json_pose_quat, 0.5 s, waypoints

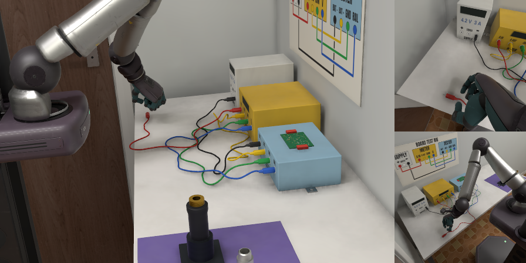R 297 390 50, -29 45 -85, 94 -3 -34, 12, tips 18 28 107, 17 66 108, 6 44 74, -10 40 66, -21 39 60. Base. Camera 343 -1234 608, 6 92 -38, 99 -10 -7
{"arm": {"position": [0.297, 0.390, 0.050], "rotation": [0.274, -0.716, -0.641, -0.042], "gripper": 0.012, "thumb": [0.018, 0.028, 0.107], "index": [0.017, 0.066, 0.108], "middle": [0.006, 0.044, 0.074], "ring": [-0.010, 0.040, 0.066], "little": [-0.021, 0.039, 0.060]}, "base": [0.000, 0.000, 0.000]}

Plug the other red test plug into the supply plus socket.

{"arm": {"position": [0.300, 0.415, -0.002], "rotation": [0.161, -0.690, -0.690, -0.146], "thumb": [0.018, 0.028, 0.106], "index": [0.017, 0.066, 0.107], "middle": [0.006, 0.044, 0.075], "ring": [-0.010, 0.041, 0.066], "little": [-0.021, 0.039, 0.059]}}
